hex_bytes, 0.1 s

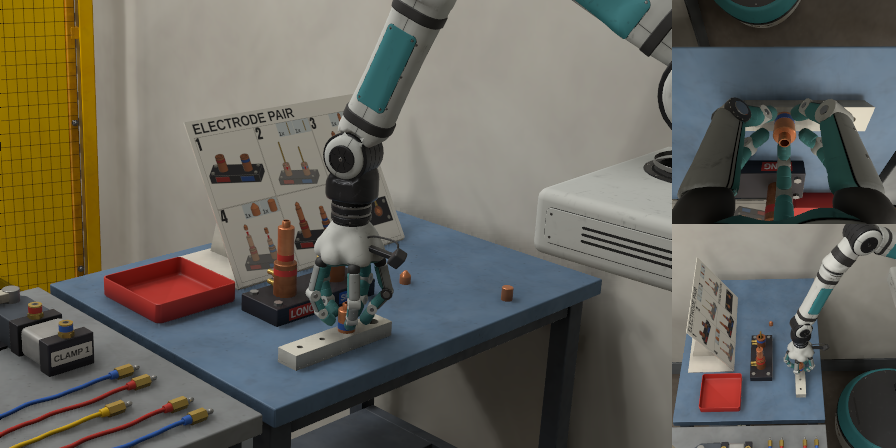R 40 663 1570, 0 100 0, -98 0 18, 39, tips 0 -27 146, 26 -9 146, 16 22 146, -16 22 147, -26 -9 146. Camera 714, 1 31 95, 100 -3 0

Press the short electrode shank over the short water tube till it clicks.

7F9802802800800800C16800800800800800800800800800800800800800800800
